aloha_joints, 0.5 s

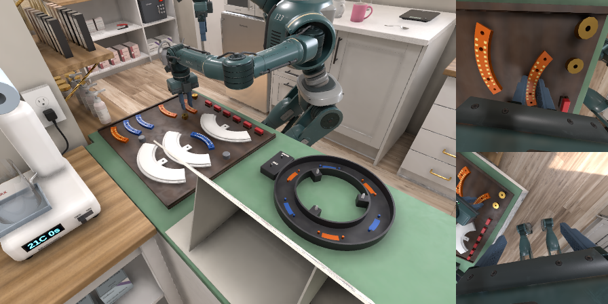R joints 120 18 -93 90 -62 97 -107, 415 -28 233, 0 0 -100, 0 -100 0, 110. L joints 90 40 -93 91 90 -87 -10, 503 188 22, 0 -1 -100, -88 -47 0, 20. Torso joints 304. Base. Camera 340 1124 559, 1 -76 -65, -100 4 -5
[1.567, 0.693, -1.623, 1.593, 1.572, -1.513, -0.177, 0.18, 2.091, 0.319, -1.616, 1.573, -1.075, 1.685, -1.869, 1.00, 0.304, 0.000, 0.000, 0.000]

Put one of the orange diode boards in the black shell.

[1.614, 0.726, -1.590, 1.623, 1.609, -1.573, -0.155, 0.09, 2.091, 0.318, -1.616, 1.573, -1.075, 1.685, -1.868, 1.00, 0.304, 0.000, 0.000, 0.000]
